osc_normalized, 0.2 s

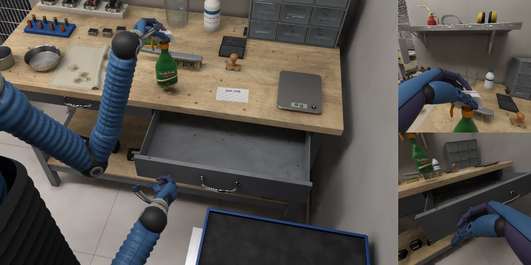R 454 336 64, -57 57 -59, 70 71 0, 25, tips 15 21 145, 23 61 142, 6 62 142, -10 62 137. L 414 725 414, 52 57 -64, 59 -78 -20, 23, tips 19 -28 145, 26 -66 141, 6 -66 140, -10 -79 137. Camera 764 -407 1269, -13 64 -76, 98 19 0

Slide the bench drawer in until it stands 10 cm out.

[-0.004, 0.172, -0.043, 0.000, 0.000, 0.000, 0.57, 0.000, 0.000, 0.000, 0.000, 0.000, 0.000, 0.000, 0.000, 0.000, 0.000, 0.000, 0.000, -0.001, -0.002, 0.000, 0.000, 0.000, 0.000, 0.86, 0.000, 0.000, 0.000, 0.000, 0.000, 0.000, 0.000, 0.000, 0.000, 0.000, 0.000, 0.000]
